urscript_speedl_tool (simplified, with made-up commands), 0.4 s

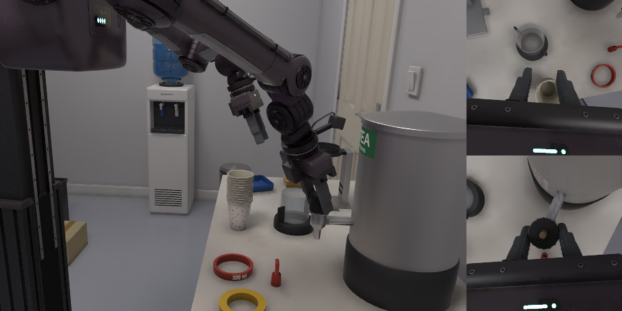R 185 299 755, 38 91 18, 43 0 -90, 40. L 80 222 1001, 40 91 -13, -31 0 -95, 36. Base. Camera 475, 1 26 96, 100 -3 0

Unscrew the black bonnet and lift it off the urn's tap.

right: speedl(in_tool([0.000, 0.001, 0.000, 0.83, 0.00, -1.74]), a=5)
right: rq_move(185)
left: speedl(in_tool([0.001, 0.000, 0.001, 0.00, 0.00, 0.00]), a=5)
left: rq_move(171)
set_base([0.000, 0.000, 0.000])
